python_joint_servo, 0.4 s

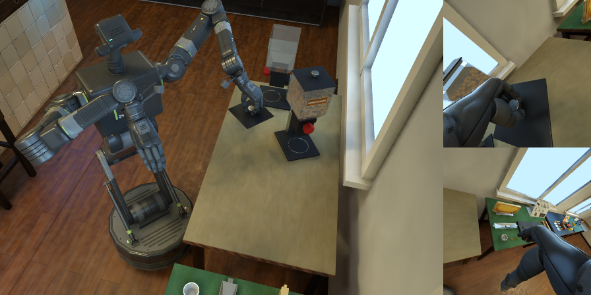R joints 115 28 -73 104 -98 103 -107, 427 -69 1298, 0 0 -100, 100 0 0, 96, tips 15 -12 123, 21 106 124, 4 106 125, -13 107 122, -28 104 102. L joints 43 123 -43 138 75 -56 66, 288 445 1117, 0 -1 -100, -88 -47 0, 15, tips 16 -33 124, 21 -62 125, 4 -64 125, -12 -58 122, -28 -59 110. Torso joints 367. Base. Camera 1162 -332 2193, -53 39 -75, 57 82 2
right.servo_j([2.010, 0.496, -1.283, 1.813, -1.706, 1.797, -1.867])
right.gripper.move(0.096)
right.move_thumb(0.015, -0.012, 0.123)
right.move_index(0.021, 0.106, 0.124)
right.move_middle(0.004, 0.106, 0.125)
right.move_ring(-0.013, 0.107, 0.122)
right.move_little(-0.028, 0.104, 0.102)
left.servo_j([0.746, 2.142, -0.745, 2.407, 1.309, -0.971, 1.153])
left.gripper.move(0.015)
left.move_thumb(0.016, -0.033, 0.124)
left.move_index(0.021, -0.062, 0.125)
left.move_middle(0.004, -0.064, 0.125)
left.move_ring(-0.012, -0.058, 0.122)
left.move_little(-0.028, -0.059, 0.110)
torso.move(0.367)
base.move(0.000, 0.000, 0.000)

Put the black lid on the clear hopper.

right.servo_j([2.013, 0.494, -1.282, 1.810, -1.705, 1.799, -1.868])
left.servo_j([0.948, 2.361, -0.853, 2.266, 1.586, -0.995, 0.845])
left.gripper.move(0.000)
left.move_thumb(0.016, -0.053, 0.117)
left.move_index(0.020, -0.052, 0.121)
left.move_middle(0.004, -0.055, 0.123)
torso.move(0.366)
